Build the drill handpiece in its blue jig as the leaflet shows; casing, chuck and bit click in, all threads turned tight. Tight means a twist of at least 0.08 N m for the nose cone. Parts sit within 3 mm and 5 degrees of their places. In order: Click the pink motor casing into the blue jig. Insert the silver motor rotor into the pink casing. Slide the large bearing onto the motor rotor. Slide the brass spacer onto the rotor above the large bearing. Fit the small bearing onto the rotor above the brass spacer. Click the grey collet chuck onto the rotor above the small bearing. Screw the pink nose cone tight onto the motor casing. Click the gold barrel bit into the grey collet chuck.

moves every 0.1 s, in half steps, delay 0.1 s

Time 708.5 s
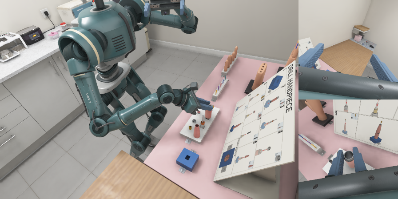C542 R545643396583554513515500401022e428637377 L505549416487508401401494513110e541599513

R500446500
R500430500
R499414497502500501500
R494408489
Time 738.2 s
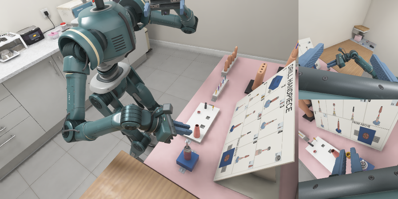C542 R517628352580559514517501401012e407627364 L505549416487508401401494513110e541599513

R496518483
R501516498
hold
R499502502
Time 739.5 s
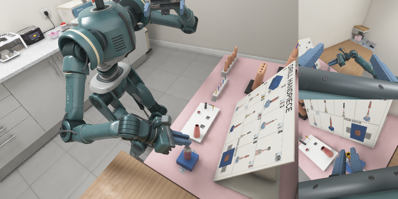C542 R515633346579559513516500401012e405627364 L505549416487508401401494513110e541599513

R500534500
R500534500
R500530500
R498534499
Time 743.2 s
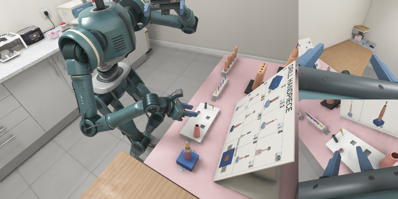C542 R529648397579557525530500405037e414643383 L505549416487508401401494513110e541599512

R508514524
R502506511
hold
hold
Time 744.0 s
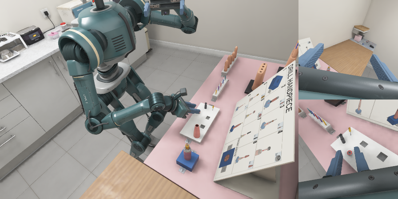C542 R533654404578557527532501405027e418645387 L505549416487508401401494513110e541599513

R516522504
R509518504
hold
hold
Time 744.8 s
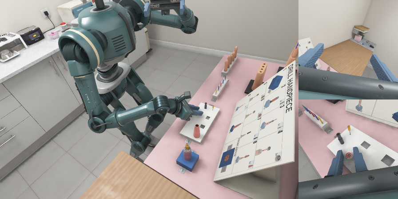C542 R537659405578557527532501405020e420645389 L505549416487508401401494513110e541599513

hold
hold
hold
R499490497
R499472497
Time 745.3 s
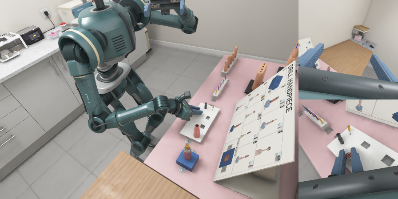C542 R537659405578557527532501405014e420645389 L505549416487508401401494513110e541599513

R493456478
R481446448500504500500
R472442423500508500500
R468446411500508500500
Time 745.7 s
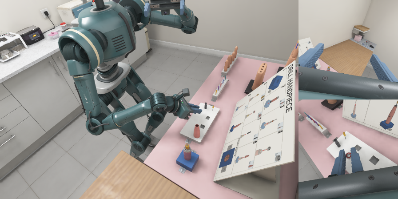C542 R534649397579557525530501405014e419643385 L505549416487508401401494513110e541599513

R467448406500508500500e475474458
R467450406500508500500
R466450404498508499500
R466450404498508499500
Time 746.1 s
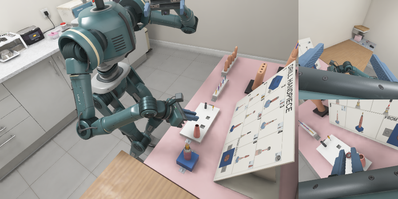C542 R526638377580557520524501403014e414637375 L505549416487508401401494513110e541599513

R467448406500508500500
R467448406500508500500
R468460411500508500500e484474475
R472482421500508500500
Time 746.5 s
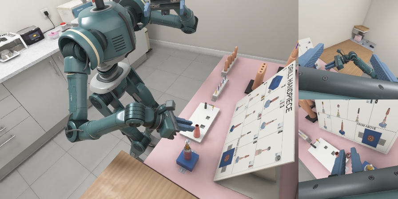C542 R519627356581557515518500402014e409629366 L505549416487508401401494513110e541599513

R480504445
R491522473
R498524493
hold
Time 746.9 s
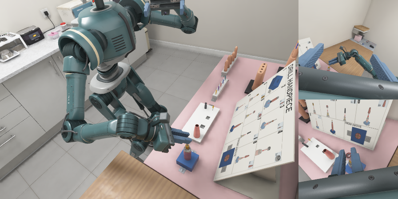C542 R515629346581557513516500401014e406627364 L505549416487508401401494513110e541599513

R499504502500502500500
hold
R500500500
hold
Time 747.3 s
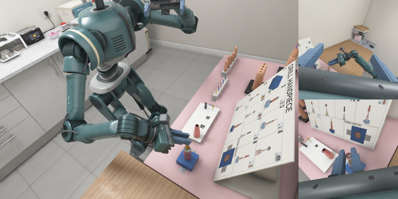C542 R515630346581557512515500401014e406628365 L505549416487508401401494513110e541599513

R500500500499500502500
R500504500
R500510500499500502500
R500518500
R500524500
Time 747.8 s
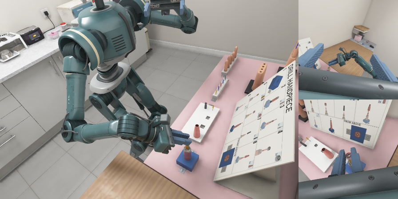C542 R515631346581558512515500401014e406628365 L505549416487508401401494513110e541599513

R498532499
R498544499
R498554499
R498562499
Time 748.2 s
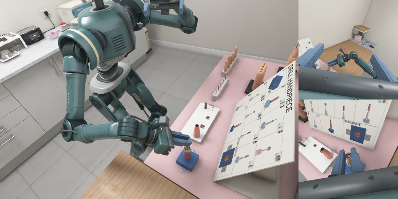C542 R515633346583555512515499401014e405629367 L504549417487508401401494513110e541599513

R500554500
hold
R497532501
R497524501
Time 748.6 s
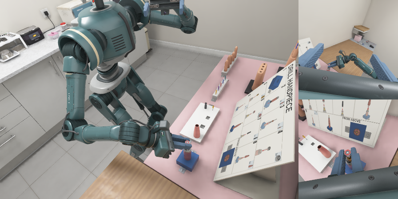C542 R515637346583555512515499401014e404630368 L504549416487508401401494513110e541599513

R499516502
R500510500
R500506500
hold
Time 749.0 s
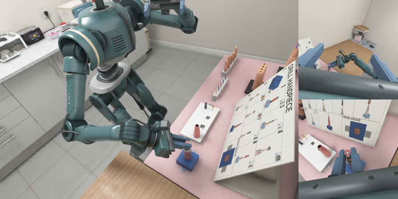C542 R515637346582557512515500401014e405630367 L505549416487508401401494513110e541599513

hold
R500516500
R498528499
R498540499
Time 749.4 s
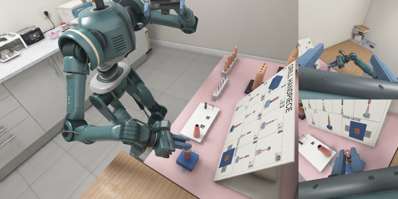C542 R515637346582556512515500401014e405629367 L504549416487508401401494513110e541599513

R498554499e501514515
R497564501e502516516
R499560502
R498548499
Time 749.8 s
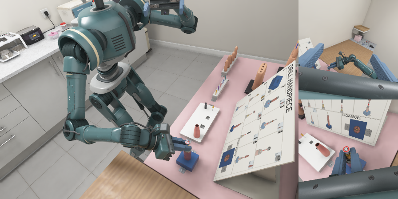C542 R515640346583554512515499401012e404632369 L504549416487508401401494513110e541599513

hold
R500542500
R500534500
R500528500
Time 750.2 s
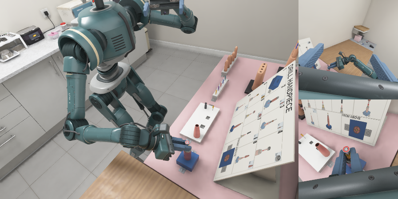C542 R515640346583554512515499401012e404632370 L504549417487508401401494513110e541599513

R500522500
R498520499
hold
hold
R498512499
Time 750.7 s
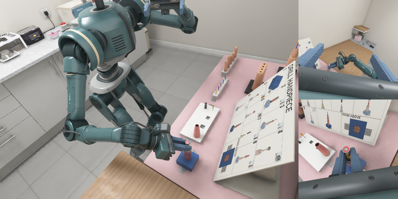C542 R515640346582556512515499401012e404631369 L505549416487508401401494513110e541599513

R498504499502500507513
hold
hold
hold
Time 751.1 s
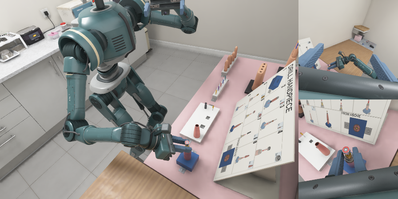C542 R515640346581558512515501401025e405631368 L505549416487508401401494513110e541599513

R500498500
R499488502
R499476502
R500466500
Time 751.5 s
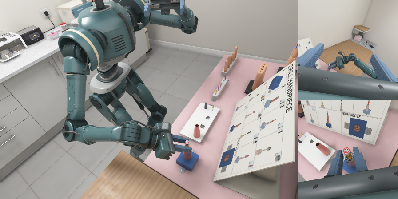C542 R515639346581558512515501401025e405630368 L505549416487508401401494513110e541599512

R500462500
R500466500
R499476502
R500486500
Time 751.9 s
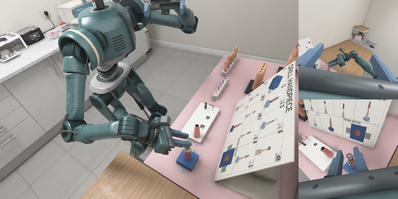C542 R515631346580558512515501401025e405628365 L505549416487508401401494513110e541599513

hold
hold
hold
R500502500500500500484
hold
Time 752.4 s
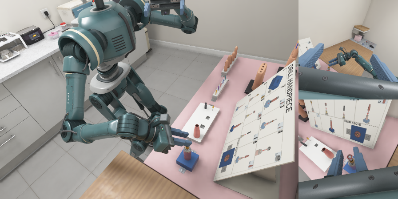C542 R515630346580558512515501401025e406627364 L505549416487508401401494513110e541599513

hold
R500500500
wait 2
R502500501
R504502501
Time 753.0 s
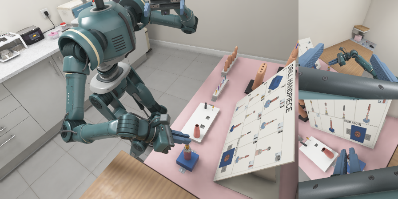C542 R515630346580558512515501401008e406627364 L505549416487508401401494513110e541599513

R504506500
R503510499
R500512500
R498514499
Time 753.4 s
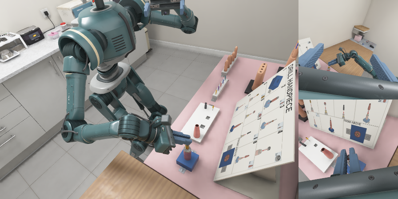C542 R516631346581558512515500401008e406627365 L505549416487508401401494513110e541599513

R500520500
R500524500
R499530502
R499534502e502512511
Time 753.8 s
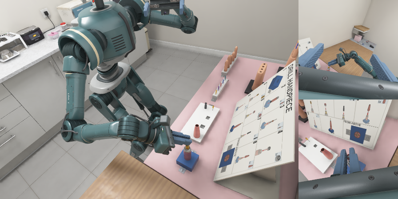C542 R516632346582556512515500401008e405628365 L504549416487508401401494513110e541599513

R500536500
R498536499
hold
hold
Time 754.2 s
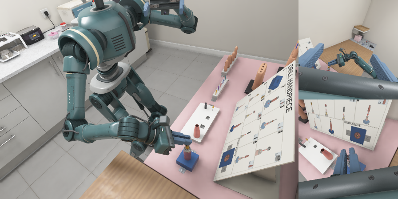C542 R516632346583555512515499401008e406629367 L504549417487508401401494513110e541599513

R496526500
R494516500
R496506500
R497496501500498506518
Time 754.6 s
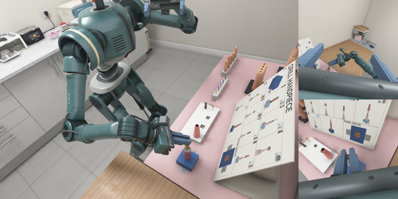C542 R515632346582556512515500401008e405629366 L505549416487508401401494513110e541599513

R498494499
hold
hold
hold
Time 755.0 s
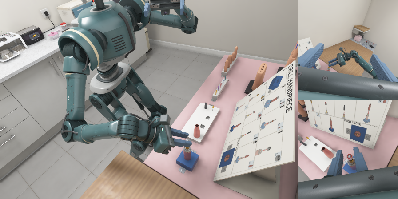C542 R515631346581558513516500401026e406628365 L505549416487508401401494513110e541599513

R500500500
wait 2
R500508500
R500514500
R502516501
R502514501
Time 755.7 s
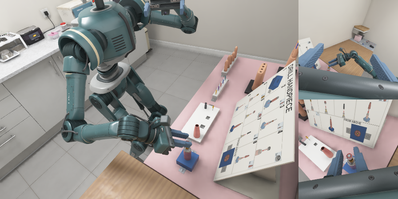C542 R515632346580558513515500401026e406628365 L505549416487508401401494513110e541599513

R500510500
hold
hold
R500500500500500500475
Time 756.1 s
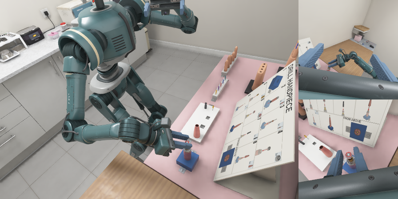C542 R515634346581558513515500401026e405629366 L505549416487508401401494513110e541599513

hold
hold
hold
hold
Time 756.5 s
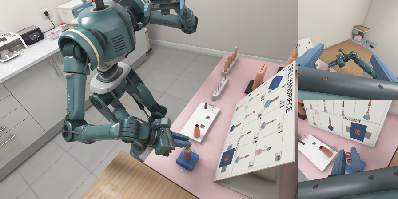C542 R515634346581558513515500401014e405629366 L505549416487508401401494513110e541599513

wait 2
R500500500500500504500
R500500500499502508500
R500502500498502510500
R500502500498500510500
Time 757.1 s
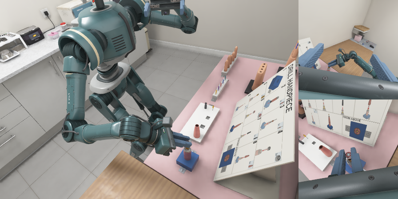C542 R515634346579561512515500401014e406628365 L505549416487508401401494513110e541599513

R498504499
hold
R498506499
R500508500
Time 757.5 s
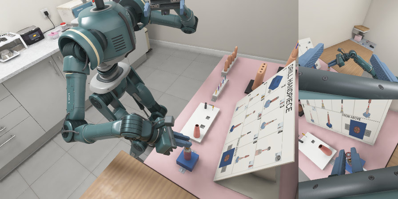C542 R515634346577563512515500401014e407627364 L505549416487508401401494513110e541599513

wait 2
R500504500501500498500
R500500500500500494500
R500500500501500492500
R500500500502500490500
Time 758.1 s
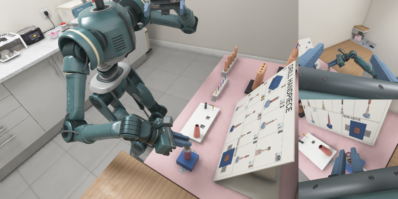C542 R515634346578561512515500401014e406627365 L505549416487508401401494513110e541599513

R500500500502500490500
R502500501501500492500
R502502501
R502504501
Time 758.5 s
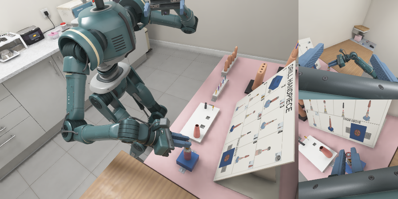C542 R515634346582556512515500401014e405629367 L505549416487508401401494513110e541599513

R500506500
R500508500
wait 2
R500504500
R500500500
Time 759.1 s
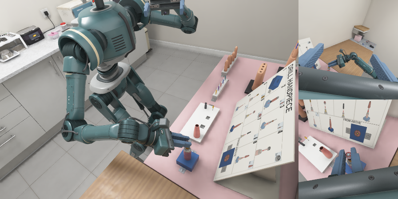C542 R515634346583555512515500401014e404629367 L505549416487508401401494513110e541599513

R500496500
R500492500
hold
hold
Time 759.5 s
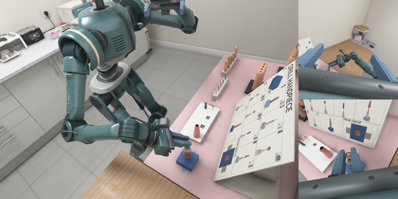C542 R515634346582556512515500401014e405629366 L505549416487508401401494513110e541599513

hold
R500504500
R500508500500500500510
R500508500500500500507
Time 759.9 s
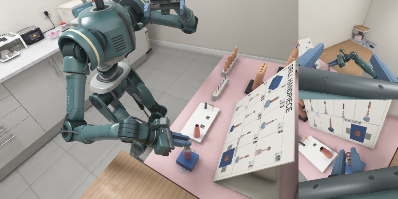C542 R515634346582556512515500401015e405629366 L505549416487508401401494513110e541599513

hold
hold
R500498500
R498492499
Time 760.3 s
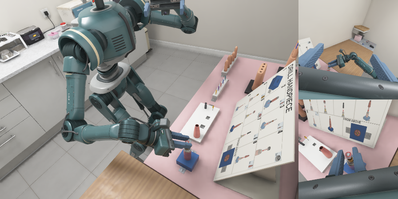C542 R515635346582556512515500401021e405629367 L505549416487508401401494513110e541599513

R498484499
R498482499
R499484502
R499490502
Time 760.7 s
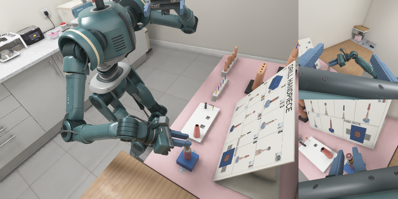C542 R515632346582556512515500401021e405628366 L505549416487508401401494513110e541599513

hold
hold
R500500500500500500488
hold
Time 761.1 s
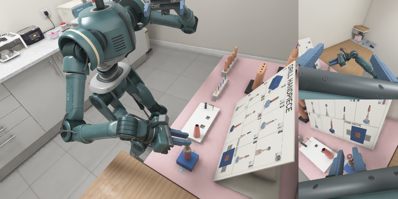C542 R515631346582556512515500401020e405628365 L505549416487508401401494513110e541599513

hold
hold
R500502500
R500508500
R500514500
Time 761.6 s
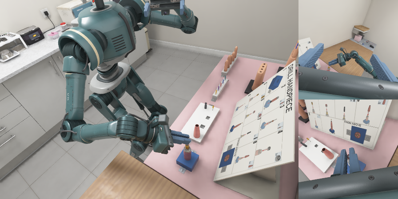C542 R515631346582556512515500401007e405628365 L505549416487508401401494513110e541599513

R498516499
R498522499e500512511
R498530499
R497538501
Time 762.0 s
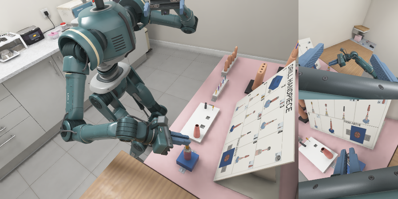C542 R515632346583554512515499401007e404629367 L504549416487508401401494513110e541599513

R497546501
R497552501
R500550500
R499546502
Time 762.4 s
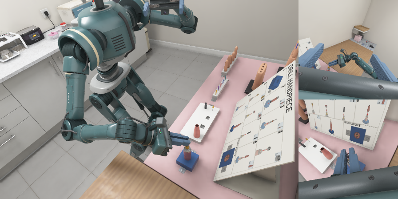C542 R514633346585552511514498401007e403630368 L504549417487507401401494513110e541599513

R499542502
hold
hold
R499546502
R499552502
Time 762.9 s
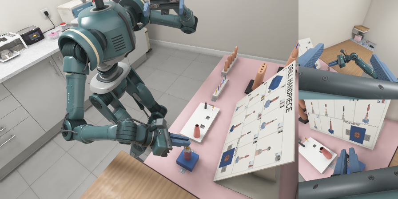C542 R515633346585552511514498401007e403631368 L504549417487508401401494513110e541599513

R499554502
R499552502
R497554501
hold
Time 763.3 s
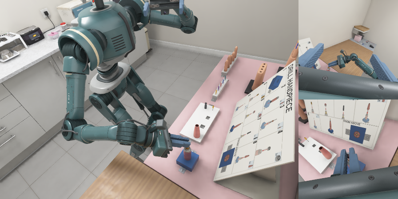C542 R515635346585551511514498401007e403631369 L504549417487507401401494513110e541599513

hold
R499550502
R499538502
R499524502
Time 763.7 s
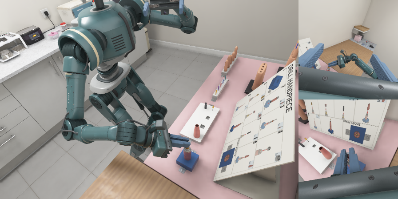C542 R515635346585551511514498401007e403631369 L504549417487507401401494513110e541599513

R501510503
R502498501501500509518
R502496501
hold
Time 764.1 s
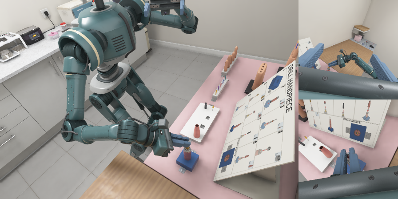C542 R515634346583555512515500401012e404630367 L505549416487508401401494513110e541599512

hold
hold
hold
R490486498500498500500
R480474501
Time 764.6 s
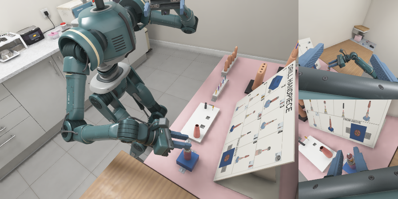C542 R515634346582556512515500401025e404629367 L505549416487508401401494513110e541599512

R478468517500496500500
R485472539500494500500
R510492564500492500500e506512511
R536516580500490500503
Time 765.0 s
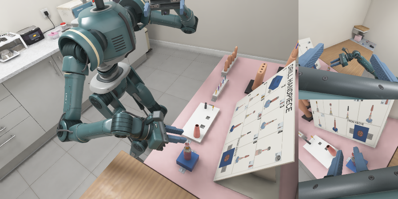C542 R511628350582556514517500402025e401627366 L505549416487508401401494513110e541599512

R546528586503490499500
R546530586503490499500
R546530588500490500500
R546528588500490500500e544528532
